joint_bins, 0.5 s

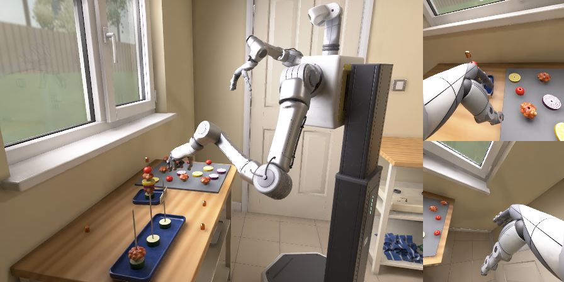R joints 91 50 -58 111 -111 96 -104, 559 -59 430, 0 0 -100, 100 0 0, 104, tips 9 -10 133, 25 112 135, 7 113 135, -11 113 131. L joints -11 33 0 126 4 -78 82, 488 466 113, 35 -22 -91, -53 -85 0, 44, tips 12 -10 134, 16 -91 136, 7 -47 80, -11 -44 71. Torso joints 787. Base. Camera -397 1192 536, 67 -70 -26, -73 -69 -1

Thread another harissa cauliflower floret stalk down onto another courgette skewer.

128 128 128 128 128 128 128 255 128 128 128 128 128 128 128 128 128 128 128 128 144 118 103 111 114 138 129 107 128 128 128 128 128 128 128 128 128 128 128 128 128 128 128 128
